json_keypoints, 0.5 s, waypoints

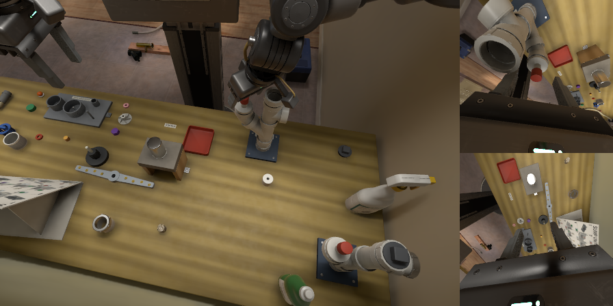R 420 -141 402, 0 0 -100, 98 -18 0, 55. L 347 200 250, -28 -20 -94, 57 -82 0, 71. Base. Camera 746 179 723, -45 -2 -89, -4 100 -1
{"right": {"points": [420.0, -140.3, 522.4, 382.9, -133.9, 402.4, 457.2, -147.1, 402.4]}, "left": {"points": [380.9, 224.1, 362.8, 372.8, 163.2, 250.2, 321.3, 237.8, 250.1]}, "base": [0.0, 0.0, 0.000]}

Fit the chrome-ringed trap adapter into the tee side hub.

{"right": {"points": [419.4, -140.6, 522.3, 382.4, -134.1, 402.3, 456.7, -147.4, 402.3]}, "left": {"points": [409.3, 188.9, 421.6, 404.2, 115.8, 316.3, 368.7, 197.7, 300.2]}}
